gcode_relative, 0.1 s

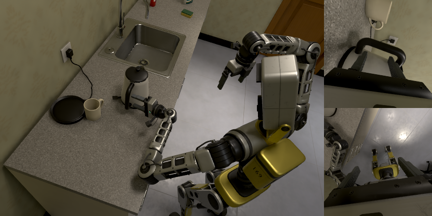R 278 20 369, 0 0 -100, 0 -100 0, 110. L 525 346 110, 84 52 -16, 12 11 99, 60. Camera -138 703 1010, 49 -40 -77, -47 -87 15

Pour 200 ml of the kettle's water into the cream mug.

T2 G91 G1 X10.2 Y5.1 Z-1.1 A-0.3 B0.1 C0.5 S59.6
